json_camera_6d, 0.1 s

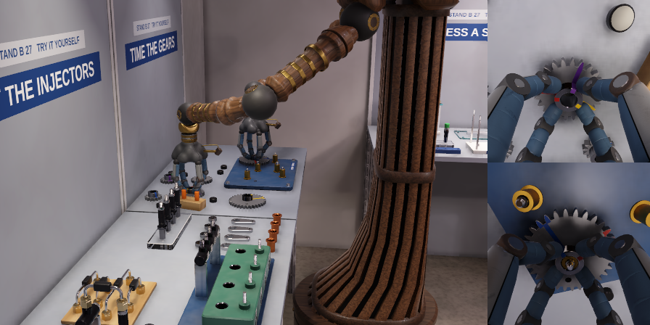R 46 -31 2499, 1 96 29, -94 10 -31, 31, tips 0 -25 177, 27 -1 178, 0 26 177, -24 0 177. L -199 93 2166, 0 96 28, 60 23 -77, 35, tips 0 27 180, 27 0 180, 0 -27 180, -27 0 180. Base. Camera 742, 0 -96 -29
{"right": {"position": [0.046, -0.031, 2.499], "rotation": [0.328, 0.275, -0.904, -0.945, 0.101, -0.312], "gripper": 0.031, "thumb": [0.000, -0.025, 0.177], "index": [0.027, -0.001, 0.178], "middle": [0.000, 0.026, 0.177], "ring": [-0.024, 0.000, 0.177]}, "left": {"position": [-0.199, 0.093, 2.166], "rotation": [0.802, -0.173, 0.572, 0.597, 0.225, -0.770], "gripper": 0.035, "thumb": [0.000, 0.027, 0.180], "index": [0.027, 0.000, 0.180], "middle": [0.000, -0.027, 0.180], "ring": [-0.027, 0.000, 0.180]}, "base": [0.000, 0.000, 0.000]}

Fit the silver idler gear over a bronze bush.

{"right": {"position": [0.046, -0.032, 2.498], "rotation": [0.328, 0.274, -0.904, -0.945, 0.100, -0.312], "gripper": 0.017, "thumb": [0.000, -0.002, 0.163], "index": [-0.009, 0.001, 0.155], "middle": [0.002, -0.008, 0.156], "ring": [0.006, 0.000, 0.158]}, "left": {"position": [-0.199, 0.094, 2.166], "rotation": [0.802, -0.174, 0.572, 0.597, 0.226, -0.769], "gripper": 0.017, "thumb": [0.000, 0.006, 0.170], "index": [0.003, 0.000, 0.166], "middle": [0.000, -0.003, 0.166], "ring": [-0.002, -0.001, 0.166]}, "base": [0.000, 0.000, 0.000]}
